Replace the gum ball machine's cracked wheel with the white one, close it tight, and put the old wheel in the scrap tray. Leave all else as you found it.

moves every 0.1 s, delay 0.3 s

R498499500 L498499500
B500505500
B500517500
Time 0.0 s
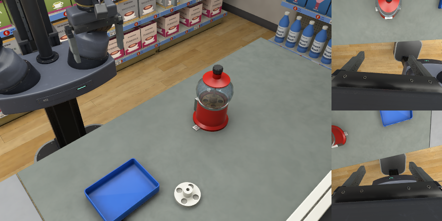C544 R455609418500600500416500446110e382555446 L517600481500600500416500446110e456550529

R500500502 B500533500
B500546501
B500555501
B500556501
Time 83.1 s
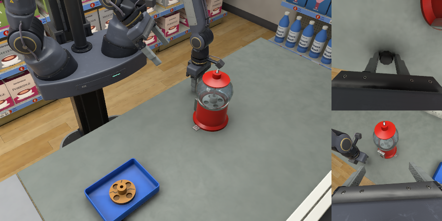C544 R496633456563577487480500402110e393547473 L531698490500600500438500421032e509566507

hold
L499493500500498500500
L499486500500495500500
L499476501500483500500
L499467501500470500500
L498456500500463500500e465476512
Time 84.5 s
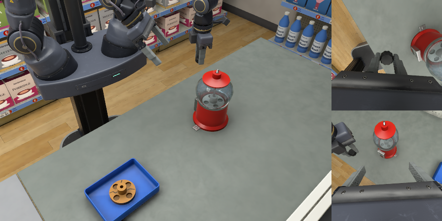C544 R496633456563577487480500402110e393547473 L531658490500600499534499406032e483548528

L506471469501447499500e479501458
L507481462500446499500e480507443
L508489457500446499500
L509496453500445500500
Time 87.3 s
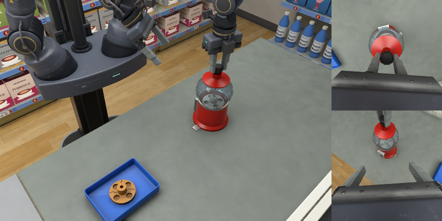C544 R496633456563577487480500402110e393547473 L541643447500600500596500530032e476563485

L499500500500560500500
L499500500500560500500e512497511
L499500500500561500500
L499500500500561500500
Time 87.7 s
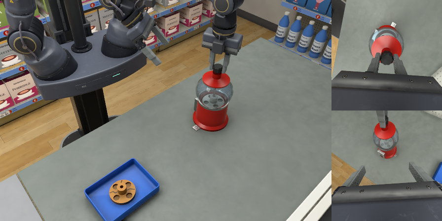C544 R496633456563577487480500402110e393547473 L541643447500600500578500437032e483559494

L498500500500561500500
L498500500500561500500
L498500500500560500500
L498500500500561500500
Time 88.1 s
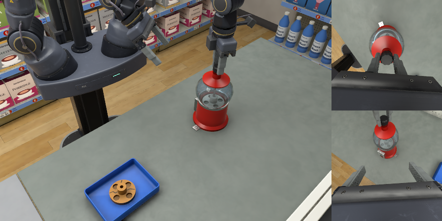C544 R496633456563577487480500402110e393547473 L541643447500600500513500401032e487558498

L498500500500560500500
L498500500500561500500
L498500500500560500500
L498500501500559500500e508502505
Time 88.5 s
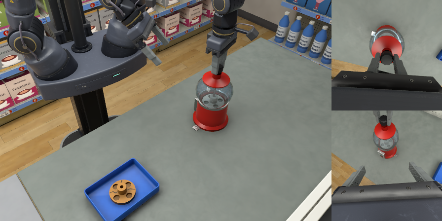C544 R496633456563577487480500402110e393547473 L541643447500600500424500435032e494558504

L498500501500559500500
L498500501500560500500
L498500500500561500500
L499500500500561500500
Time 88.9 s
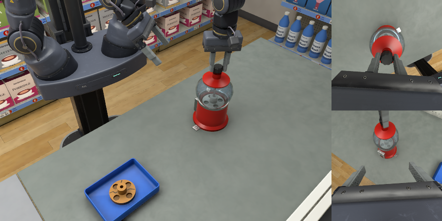C544 R496633456563577487480500402110e393547473 L541643447500600500401500515032e498559507

L499500500500561500500
L499500501500560500500
L499500501500559500500
L499500501500560500500
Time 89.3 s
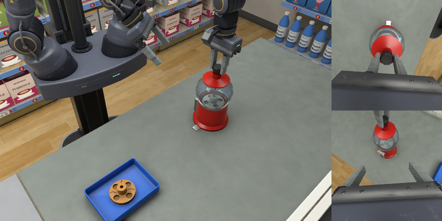C544 R496633456563577487480500402110e393547473 L541643447500600500440500580032e501559510

L499500500499561500500
L499500500499561500500
L499500500500555500511
L499500500500536500500
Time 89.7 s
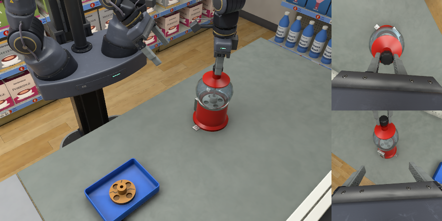C544 R496633456563577487480500402110e393547473 L541643447500600500522500598032e505561512

L499500500499515500500
hold
hold
hold
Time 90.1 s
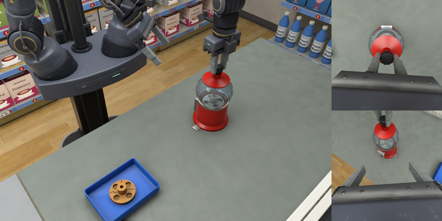C544 R496633456563577487480500402110e393547473 L541643447500600501583500555032e509563515

L498499501
hold
hold
hold
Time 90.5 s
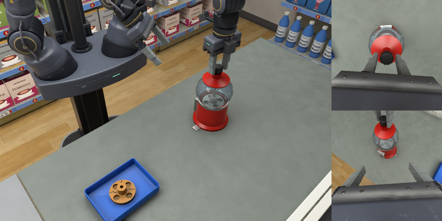C544 R496633456563577487480500402110e393547473 L541643446500600500584500555043e509563515

L499499501500475500500e494498495
L499499501500451500500
L499499500500439500500
L499499500500439500500
L499499500500439500500
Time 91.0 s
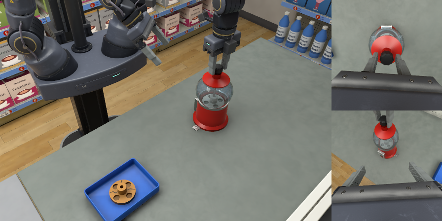C544 R496633456563577487480500402110e393547473 L541643447500600500576500565043e508562514

L498499500500439500500
L498499501500439500500
L498499501501438500500
L499499500500439500500
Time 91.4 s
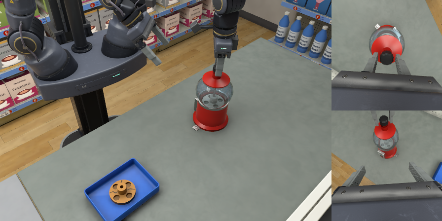C544 R496633456563577487480500402110e393547473 L541643447500600500487500599043e503560511

L499499500500439500500e489497490
L499499501500439500500
L499499500500440500500
L499499500500438500500
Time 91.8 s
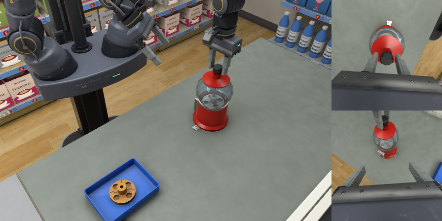C544 R496633456563577487480500402110e393547473 L541643447500600500421500561043e500559509

L499499500500438500500
L498499501500440500500
L498499501500438500500
L499499501500438500500e486500487
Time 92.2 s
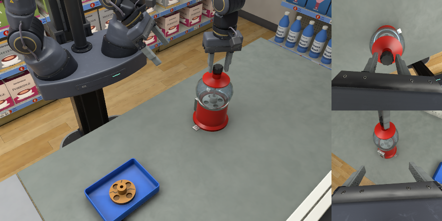C544 R496633456563577487480500402110e393547473 L541643447500600500403500476043e496558505

L499499500500439500500
L499499500500439500500
L499499501500439500500
L499499501500440500500
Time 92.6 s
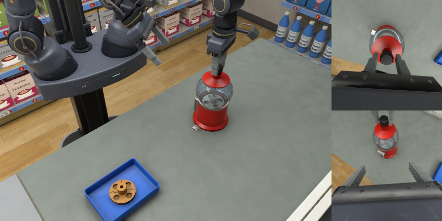C544 R496633456563577487480500402110e393547473 L541643447500600500457500410043e491558501

L498499501500440500500
L499499500500439500500
L499499500500438500500
L499499501500439500500e484508481
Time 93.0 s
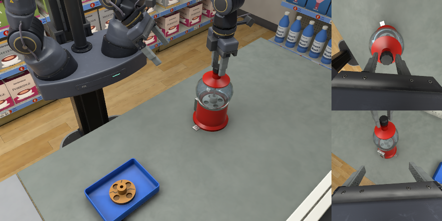C544 R496633456563577487480500402110e393547473 L541643447500600500552500415043e484559495

L499499501500440500500
L499499500500438500500
L499499500500439500500
L499499501500438500500
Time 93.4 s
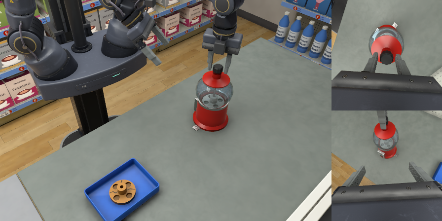C544 R496633456563577487480500402110e393547473 L541643447500600500599500488043e478562487

L499500501500443499477e485514480
L499499501500465500500
L499499501500487500500
L499499501
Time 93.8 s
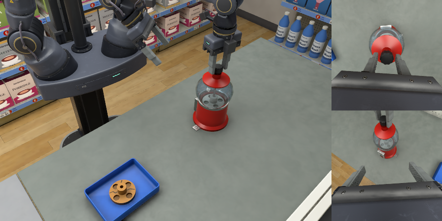C544 R496633456563577487480500402110e393547473 L541643447500600500572500570043e472566480

hold
hold
hold
hold
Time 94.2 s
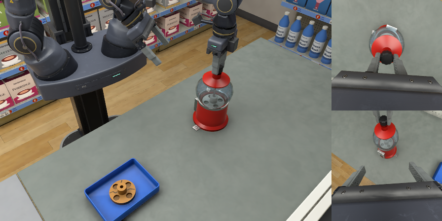C544 R496633456563577487480500402110e393547473 L541643447500600500556500583032e471567479

L499500501500525500500
L499500500501549500500
L499500500501561500500e511491513
L499500500500561500500
L499500500500561500500
L499500500500561500500
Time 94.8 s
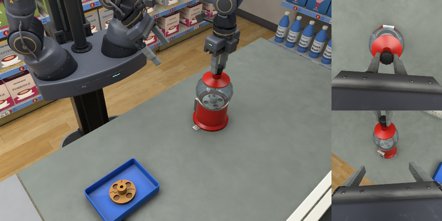C544 R496633456563577487480500402110e393547473 L541643447500600500586500551032e475564483

L499500500500562500500
L499500500499561500500
L498500500499561500500
L498500500499562500500
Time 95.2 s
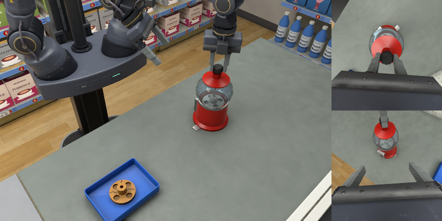C544 R496633456563577487480500402110e393547473 L541643447500600500597500475032e479561488

L498500500499561500500e512497512
L498500500499560500500
L498500500499561500500
L498500500499561500500
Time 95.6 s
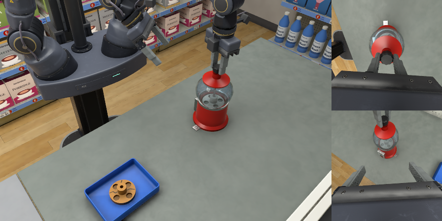C544 R496633456563577487480500402110e393547473 L541643447500600500541500409032e485559495

L498500500500561501500
L498500500500561501500
L498500500499560501500
L498500500499560500500
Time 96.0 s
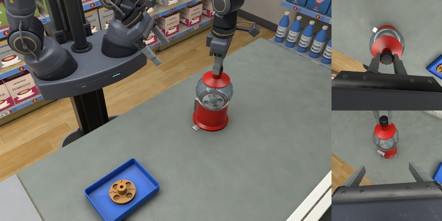C544 R496633456563577487480500402110e393547473 L541643447500600500455501410032e490558501

L498500500500561501500
L498500500500562501500
L498500500500562501500e509502506
L498500500500561501500
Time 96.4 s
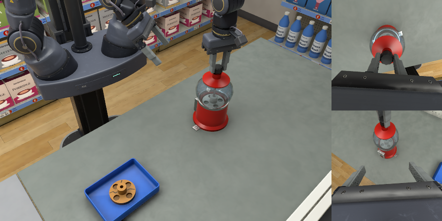C544 R496633456563577487480500402110e393547473 L541643447501600500401501488032e497558506

L498500501500561501500
L498500501500561501500
L498500501500562501500
L498500501501562501500
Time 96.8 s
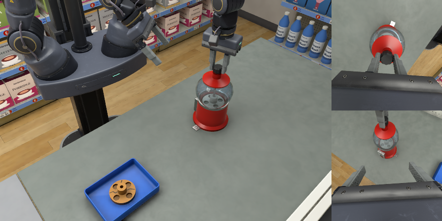C544 R496633456563577487480500402110e393547473 L541643447501600500429501570032e500559509

L498500500501561500500
L499500500501562500500
L499500500501562500500
L499500500501557500511
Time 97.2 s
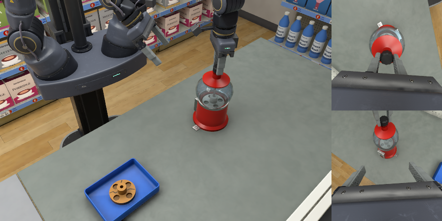C544 R496633456563577487480500402110e393547473 L541643447500600499510501600032e505560513

L499500500501536500500
L499500500501514500500
hold
hold
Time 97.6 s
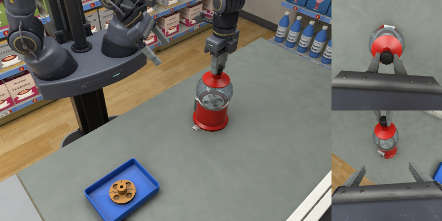C544 R496633456563577487480500402110e393547473 L541643447500600500576500565032e508562514

hold
hold
hold
hold
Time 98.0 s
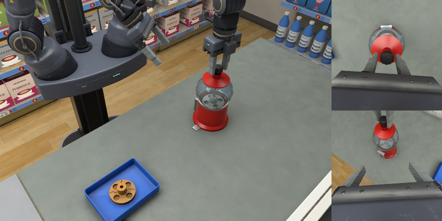C544 R496633456563577487480500402110e393547473 L541643446500600500583500555043e508562514

L499499501500475499500
L499499501500450499500e490495495
L498499501499440500500
L498499500499440500500
L498499500500438500500
L498499500500439500500
